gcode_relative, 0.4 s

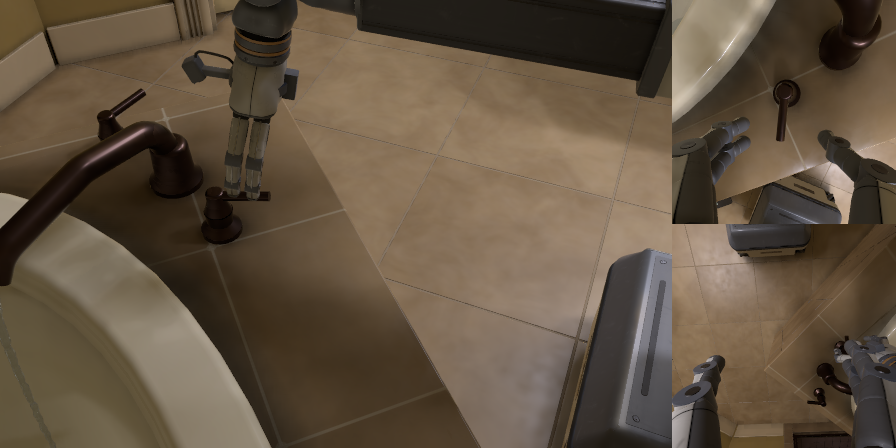R 657 65 878, 0 0 -100, 0 100 0, 126, tips 0 -75 146, 12 74 147, -12 74 147. L 740 273 662, 14 13 -98, 31 -95 -8, 74, tips 0 46 146, 12 -45 147, -12 -45 147. Camera 362 824 1215, 31 -64 -71, -91 -41 -3

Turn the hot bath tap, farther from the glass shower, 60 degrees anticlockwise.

T1 G91 G1 X0.0 Y-0.1 Z0.0
T2 G91 G1 X-9.9 Y-9.5 Z70.3 A0.0 B0.0 C0.0 S80.3
